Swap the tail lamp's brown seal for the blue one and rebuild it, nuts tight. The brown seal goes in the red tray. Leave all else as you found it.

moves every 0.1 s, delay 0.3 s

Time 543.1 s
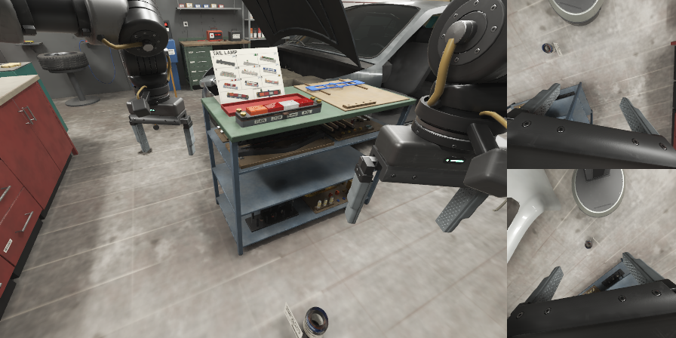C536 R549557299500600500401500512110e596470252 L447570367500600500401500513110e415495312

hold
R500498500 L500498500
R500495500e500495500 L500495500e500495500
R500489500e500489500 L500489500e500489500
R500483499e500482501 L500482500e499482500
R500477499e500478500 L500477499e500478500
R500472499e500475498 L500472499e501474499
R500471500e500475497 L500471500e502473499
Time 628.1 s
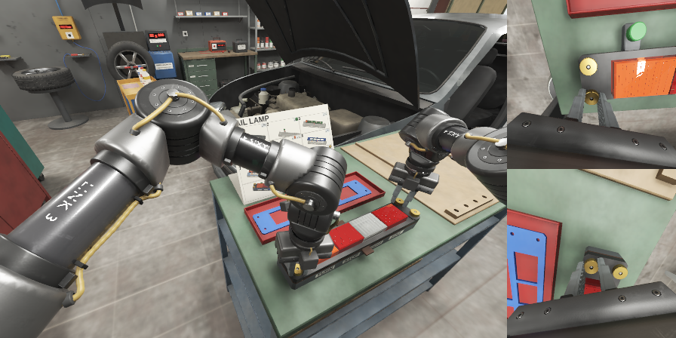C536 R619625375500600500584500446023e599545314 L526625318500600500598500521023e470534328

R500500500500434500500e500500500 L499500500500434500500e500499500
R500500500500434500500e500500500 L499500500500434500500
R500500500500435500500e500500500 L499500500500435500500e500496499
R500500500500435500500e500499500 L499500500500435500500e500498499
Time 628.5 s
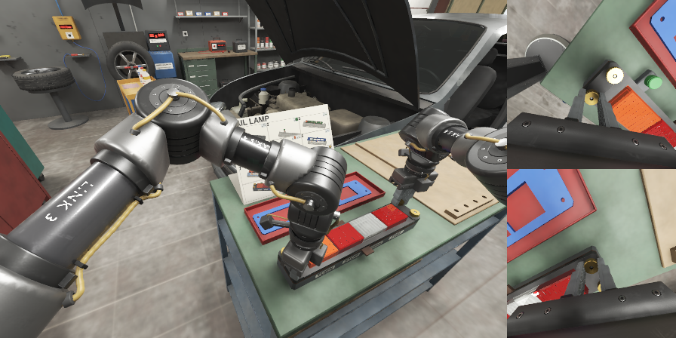C536 R619625375500600500596500527023e599545314 L526625319500600500550500587023e470533328

R500500500500435500500e501498499 L499500500500435500500
R499500500500447500500 L499500500500447500500
R499500500500470500500 L499500500500470500500
L499500500500489500500
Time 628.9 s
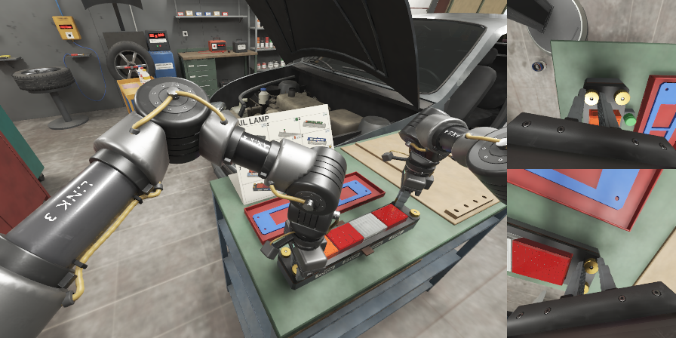C536 R619625375500600500544500590023e599544314 L526625319500600500468500595023e470533328

hold
hold
R499500500500500500511 L499500500500500500511
hold
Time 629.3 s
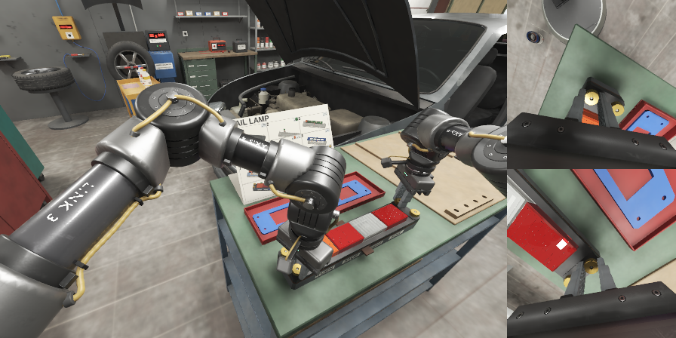C536 R619625375500600500508500600023e600543313 L526625319500600500435500576023e470535328

hold
R500499500
R500499500500504500500e498505502 L500500499500504500500
R501499500500524500500 L501500499500524500500
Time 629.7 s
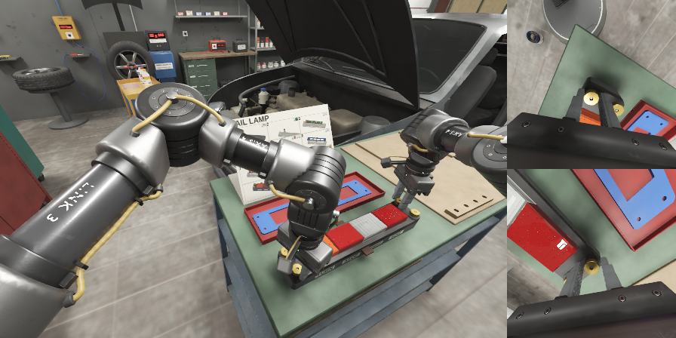C536 R619625375500600500508500600034e600543313 L526625319500600500435500576033e470535328

R500500500500546500500 L501499499500546500500
R500500500500560500500 L500499500500560500500
R499500500500564500500e491512504 L499499500500564500500e504485494
R499500499500565500500e496506502 L499500500500565500500
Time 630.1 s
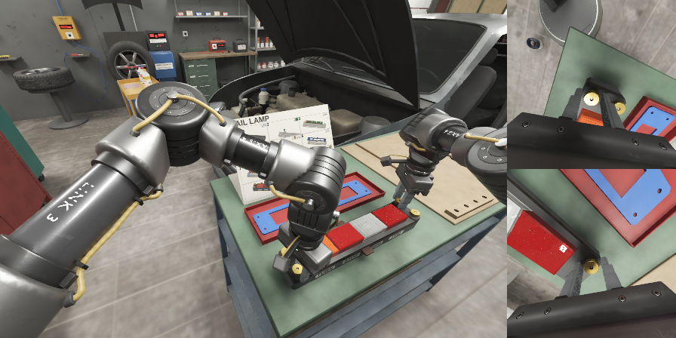C536 R619625375500600500525500597034e599545314 L526625319500600500450500586034e470534328

R500500499500566500500e500501500 L500500500500566500500
R500500499500565500500e501500500 L500500499500566500500
R500500500500565500500e500499499 L500500500500566500500
R500500500500565500500e501499499 L499500500500565500500
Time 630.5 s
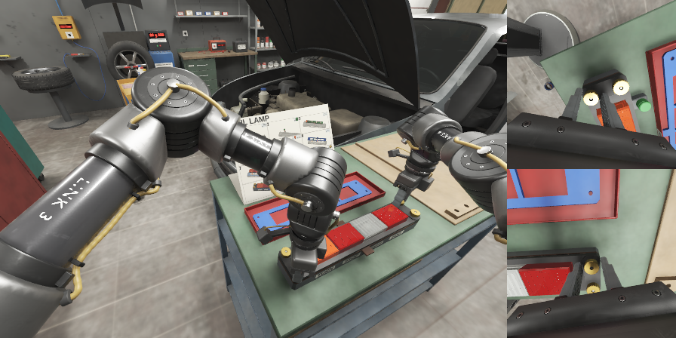C536 R619625375500600500588500547034e596549315 L526625319500600500529500596034e471529326

R500499500500565500500e500499499 L500499500500565500500
R500500500500565500500e500500500 L500500500500565500500
R500499500500565500500e499500500 L500499500500565500500
R500500500500566500500e500500500 L500500500500565500500
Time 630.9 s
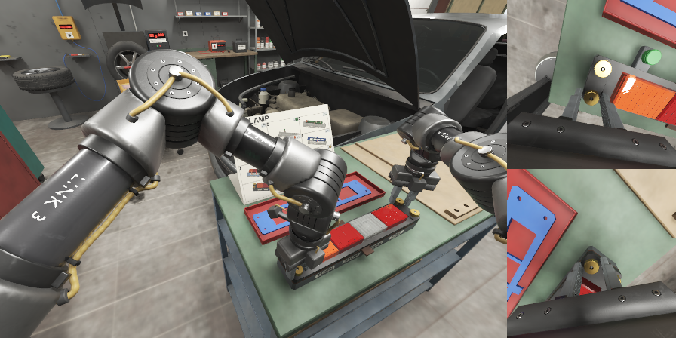C536 R619625375500600500594500465034e596549315 L526625319499600500591501541034e473524323

R499500500500566500500e500500500 L500500500500565499500e500495497
R499500500500565500500e500499500 L500500500500565499500e498500501
R500500500500565500500e500499500 L499500500500565500500e497503503
R500500500500565500500e499500500 L499499500500565500500e500501500
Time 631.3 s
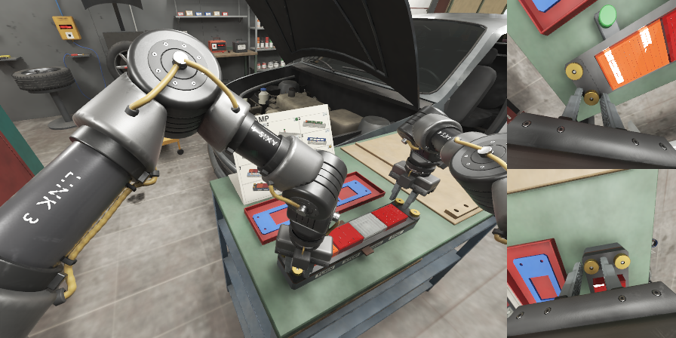C536 R619625375500600500536500407034e596549316 L526625319499600500591501459034e475519320

R500500499500566500500e499501500 L500500500500566500500e500500500
R500499499500566500500e499500500 L501499500500566500500e500500500
R500499499500565500500e500499500 L500500500500565500500e500500500
R500500500500564500500e500499500 L500500500500565500500e500501500
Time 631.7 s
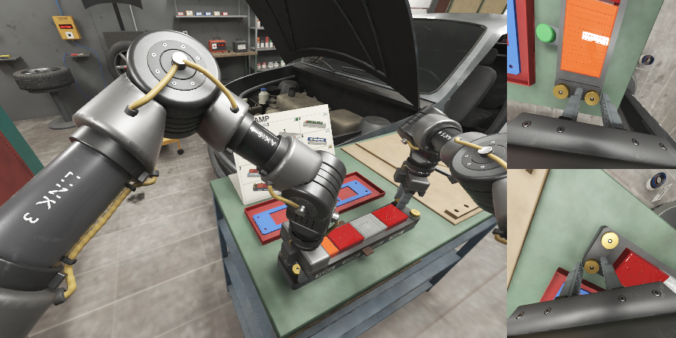C536 R619625375500600500454500411034e596549315 L526625318500600500531500405034e475519320

R499500500500565500500e500500500 L499500500500565500500e500500500
R500500500500565500500e499500500 L500500500500565500500e500500500
R499499500500565500500e499500500 L500500500500564500500e500500500
R500500500500565500500e499501501 L500500500500565500500
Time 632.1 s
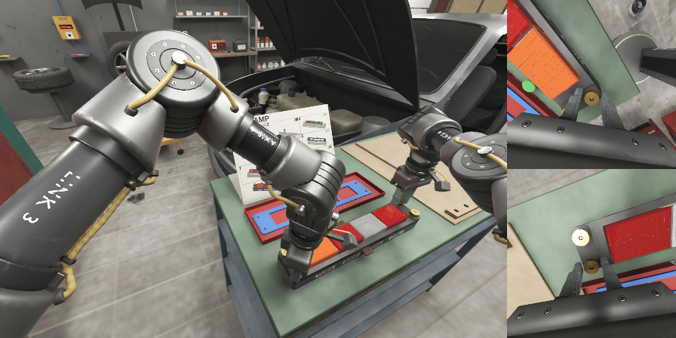C536 R619625375500600500403500476034e596549316 L526625319500600500448500415034e475519320

R499500500500561500500 L500500500500561500500
R500500500500541500500 L499499499500542500500
R500500500500520500500
L499500500
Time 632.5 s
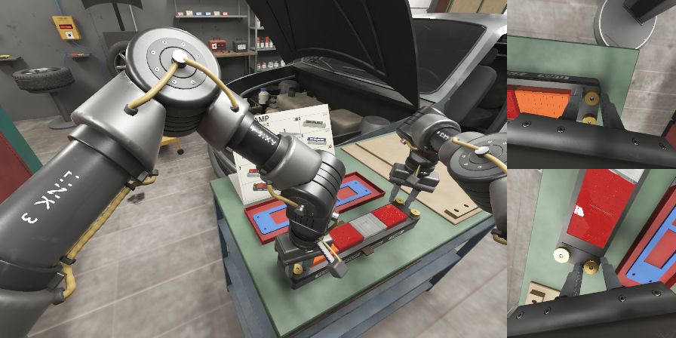C536 R619625375500600500417500556034e595549316 L526625319500600500402500481034e475518320

L500500500500500500500
hold
R500500500500500500466 L500500500500500500466
L500500500
hold
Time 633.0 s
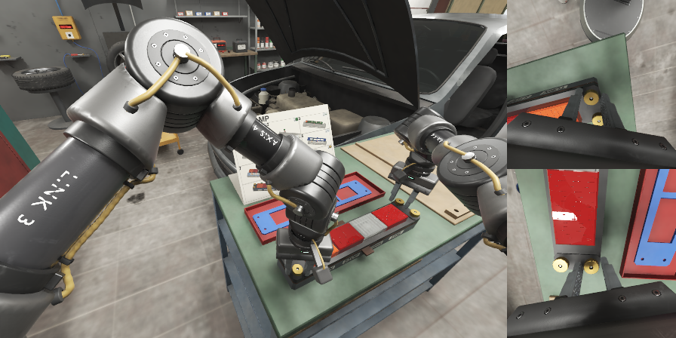C536 R619625375500600500435501576034e593552317 L526625319500600500400500508034e476516318

R499499500
hold
hold
R499499500500487500500 L500500500500487500500
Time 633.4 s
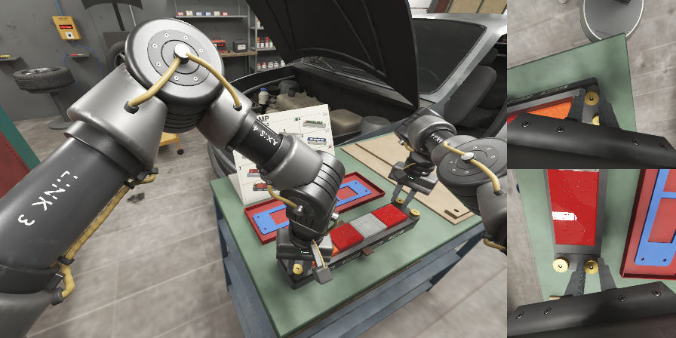C536 R619625375500600499435501576023e593552317 L526625319500600500400500508023e476516318

R499499500500464500500 L500500500500465500500
R500499500500445500500 L500500500500445500500
R500499500500436501500 L500500500500436500500
R500499499500435501500e509488495 L500500500500435500500
R500499499500435501500e506495498 L500500500500435500500
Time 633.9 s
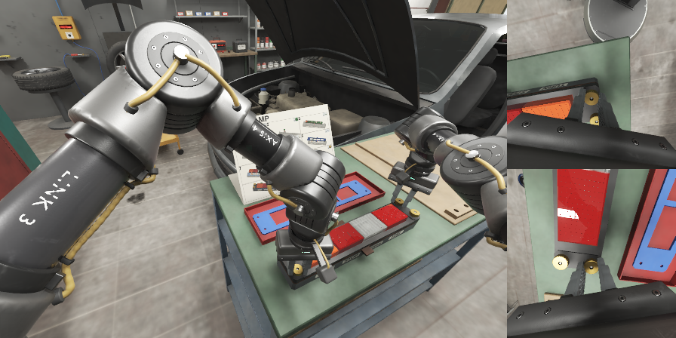C536 R619625375500600500423501564023e594550316 L526625319500600500400500491023e476517319

R500499499500435500500e502499499 L500500500500435500500
R500499500500436500500e500500500 L500500500500435500500
R500499500500435500500e500500500 L500500500500435500500
R500499500500435500500e500500500 L500500500500435500500
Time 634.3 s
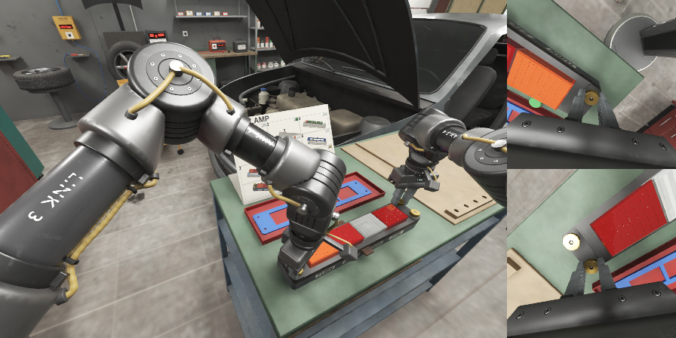C536 R619625375500600500401500486023e598545314 L526625319500600500440500420023e473523323

R500499500500435500500e501500500 L500500500500436500500
R500499500500435500500e499499499 L500500500500434500500
R500499500500435500500e500500500 L500500500500435500500
R500499500500435500500e500500500 L500500500500435500500
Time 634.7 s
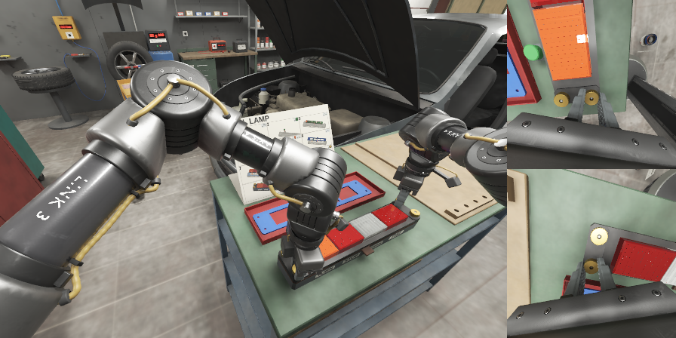C536 R619625375500600500444500417023e599545314 L526625319500600500519500402023e472528326

R500499500500434500500e499499500 L500500500500435500500e499502501
R500499500500435500500e499498499 L500500500500435500500
R500499500500435500500e499499500 L500500500500435500500e501495498
R500499500500435500500e500500500 L500500500500435500500
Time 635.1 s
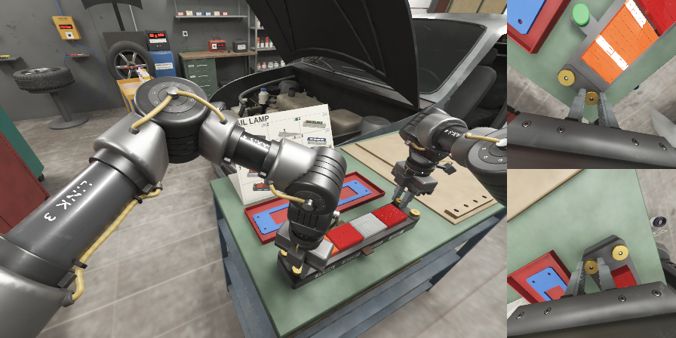C536 R619625375500600500525500403023e599545314 L526625319500600500586500449023e470533328

R500499500500434500500e499500500 L500500500500434500500e500500500
R500499500500434500500e498500501 L500500500500434500500e500499499
R500499500500435500500e498500500 L500500500500435500500
R500499500500435500500e499500500 L500500500500435500500e501497499
